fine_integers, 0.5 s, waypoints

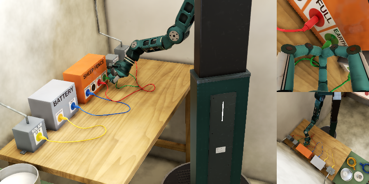R 360 447 51, 41 62 -67, 91 -27 31, 2, tips 0 -11 137, 5 3 134, -10 6 137. Base. Camera -1497 538 983, 87 -11 -49, -16 -98 -6
35971,44664,5092,-20405,-17435,-11494,204,0,-1096,13671,482,278,13371,-990,572,13683,0,0,0

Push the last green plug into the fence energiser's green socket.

36832,45880,5432,-20390,-17422,-11544,0,0,-250,13118,-132,-80,12910,155,-75,12836,3,0,6
